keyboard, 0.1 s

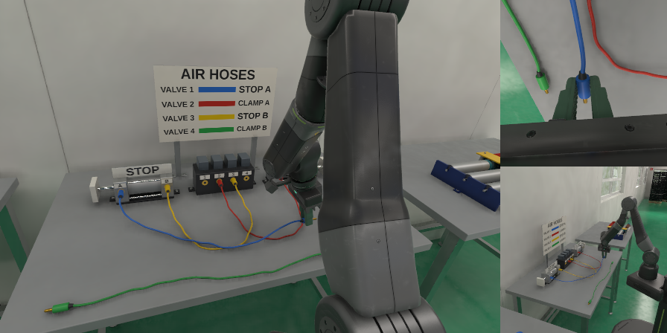R 197 496 636, 24 97 8, -30 0 95, 14. Base. Camera 1423, 4 47 88, 100 -7 0

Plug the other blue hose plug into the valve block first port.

> a12 r6 w6 q4 x14
